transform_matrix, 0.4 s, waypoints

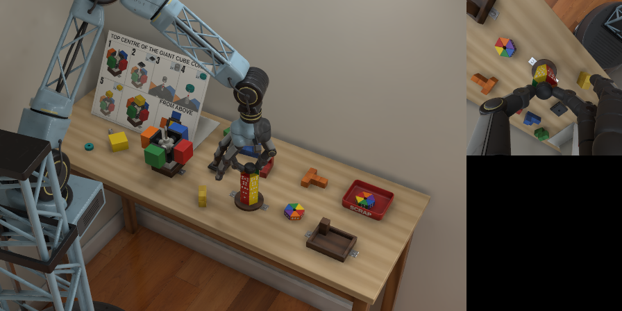R 434 -454 150, 1 0 -100, -46 89 0, 29, tips 0 -28 175, 30 94 176, 0 24 177, -30 94 176. Camera -988 -895 1475, 71 25 -66, 33 -94 0
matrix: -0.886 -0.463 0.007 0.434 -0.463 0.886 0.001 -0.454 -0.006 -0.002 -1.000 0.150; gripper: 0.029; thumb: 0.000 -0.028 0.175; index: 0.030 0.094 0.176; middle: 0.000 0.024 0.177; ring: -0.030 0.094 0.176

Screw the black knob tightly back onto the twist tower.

matrix: -0.883 -0.468 0.007 0.434 -0.468 0.883 0.002 -0.454 -0.007 -0.002 -1.000 0.151; gripper: 0.033; thumb: 0.000 -0.030 0.175; index: 0.030 0.095 0.176; middle: 0.000 0.027 0.178; ring: -0.030 0.095 0.175
